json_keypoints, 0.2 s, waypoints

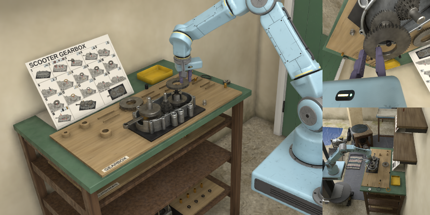R 613 28 155, 12 -8 -99, 58 81 0, 23. Camera -304 1112 847, 60 -62 -50, -75 -66 -8
{"arm": {"points": [598.8, 37.5, 274.1, 600.3, 10.0, 155.3, 625.5, 45.1, 155.3]}}

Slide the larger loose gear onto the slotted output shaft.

{"arm": {"points": [598.3, 38.1, 255.1, 602.5, 14.7, 136.3, 622.1, 42.0, 136.4]}}
